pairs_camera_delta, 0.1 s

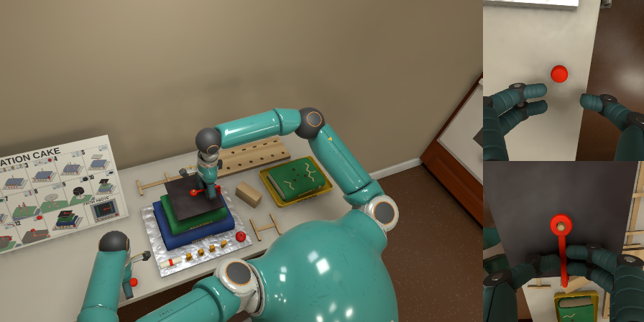R -114 94 1162, -10 63 77, -39 -73 56, 6, tips 0 -12 129, 12 11 130, -12 11 130. L -345 364 1087, -11 65 75, 41 72 -56, 38, tips 0 28 129, 12 -27 131, -12 -27 130. Base. Camera 1133, 11 -64 -76

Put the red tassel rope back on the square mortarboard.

R: position x=+0 y=-3 z=-3 grip=+7 thumb thumb_x=+0 thumb_y=-4 thumb_z=+0 index index_x=+0 index_y=+4 index_z=+0 middle middle_x=+0 middle_y=+4 middle_z=+0 | L: position x=+0 y=+0 z=+0 grip=-1 thumb thumb_x=+0 thumb_y=+0 thumb_z=+0 index index_x=+0 index_y=+0 index_z=+0 middle middle_x=+0 middle_y=+1 middle_z=+0
